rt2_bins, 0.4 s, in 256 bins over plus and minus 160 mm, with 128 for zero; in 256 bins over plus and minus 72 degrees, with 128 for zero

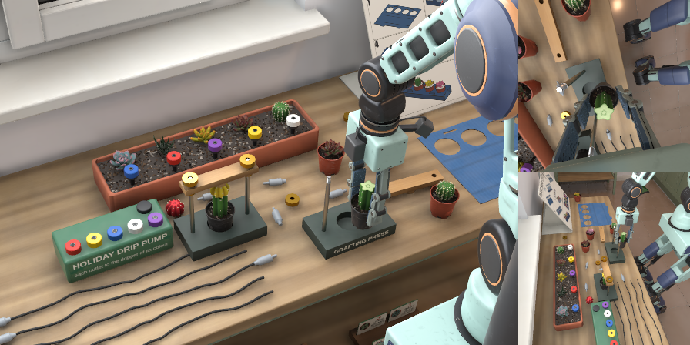R 373 13 105, 1 1 -100, -100 5 -1, 53. Base. Camera -477 704 1183, 64 -36 -68, -47 -88 2

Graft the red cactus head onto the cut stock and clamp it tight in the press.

0 156 126 118 128 128 129 161 128 128 128
